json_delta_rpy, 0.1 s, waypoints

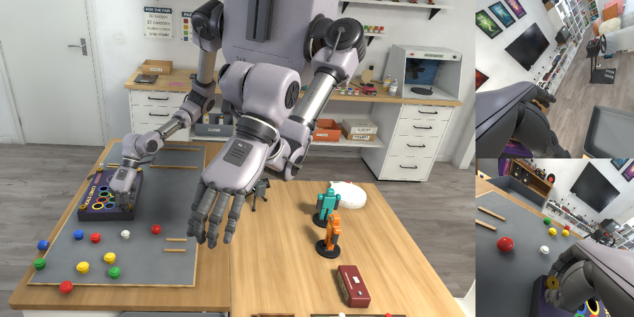R 340 -333 950, -1 1 -100, 94 34 -1, 19, tips 14 30 124, 22 64 125, 5 63 124, -12 42 56, -28 39 51. L 589 256 1362, 0 0 -100, -100 0 0, 96, tips 15 12 123, 26 -105 124, 5 -106 125, -16 -106 122, -40 -102 103. Base. Camera 958 523 1723, -73 -48 -48, -58 81 7

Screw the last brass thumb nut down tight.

{"right": {"position": {"x": -0.4, "y": 1.1, "z": 0.2}, "rotation": {"roll": -0.3, "pitch": -0.5, "yaw": -15.2}, "grip": 0.04, "thumb": {"thumb_x": 1.9, "thumb_y": 6.4, "thumb_z": -1.6}, "index": {"index_x": 0.0, "index_y": -5.2, "index_z": -1.3}, "middle": {"middle_x": 0.0, "middle_y": -1.1, "middle_z": -0.6}, "ring": {"ring_x": 0.2, "ring_y": -0.5, "ring_z": 0.6}, "little": {"little_x": 0.3, "little_y": -0.4, "little_z": 0.6}}, "left": {"position": {"x": 0.1, "y": 0.0, "z": 0.0}}, "base": {"forward": -0.2, "left": -0.4, "turn_left": 0.0}}
